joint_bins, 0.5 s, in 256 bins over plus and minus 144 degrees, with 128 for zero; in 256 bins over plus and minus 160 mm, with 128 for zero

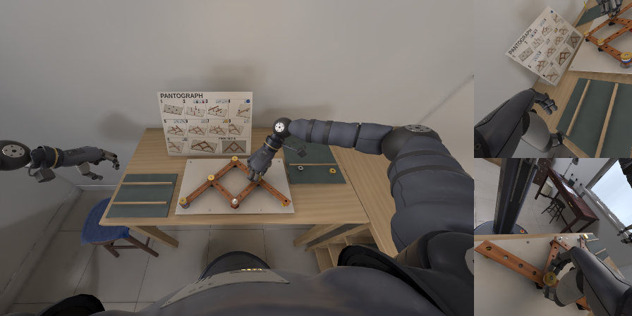R joints 74 45 -97 92 116 -65 -87, 444 -152 71, 0 0 -100, -54 84 0, 28, tips 15 26 124, 24 69 125, 6 68 125, -10 40 66, -22 39 60. L joints 100 80 -118 95 116 -41 -43, 502 413 151, 0 0 -100, -74 68 0, 41, tips 15 -19 124, 24 -75 125, 6 -75 125, -10 -40 65, -21 -39 59. Torso joints 738. Base. Head -9 53. Camera 124 -12 641, 60 -9 -80, -15 -99 0

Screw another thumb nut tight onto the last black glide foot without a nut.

130 119 126 120 127 111 105 24 129 138 125 128 123 127 128 124 127 128 128 127 128 128 127 128 128 128 128 128 128 129 110 128 128 128 128 128 128 128 128 128 128 128 128 128 128 128 127 128 128 128 128 128
